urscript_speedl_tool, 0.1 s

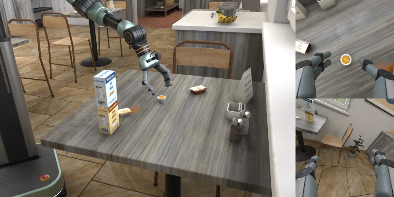R -813 341 751, 78 34 -53, -40 -38 -83, 126, tips 0 -75 146, 12 74 147, -12 74 147. L 41 437 1026, 42 86 -29, -74 13 -66, 68, tips 0 44 146, 12 -42 147, -12 -42 146. Camera 1252, -1 43 90, 100 3 0

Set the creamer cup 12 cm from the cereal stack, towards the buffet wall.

speedl(in_tool([0.000, 0.000, 0.000, 0.00, 0.00, 0.00]), a=5) # right
rq_move(0) # right
set_thumb([0.000, 0.000, 0.000]) # right
set_index([0.000, 0.000, 0.000]) # right
set_middle([0.000, 0.000, 0.000]) # right
speedl(in_tool([-0.014, 0.007, 0.065, 0.00, 0.00, 0.00]), a=5) # left
rq_move(137) # left
set_thumb([0.000, 0.000, 0.000]) # left
set_index([0.000, 0.000, 0.000]) # left
set_middle([0.000, 0.000, 0.000]) # left
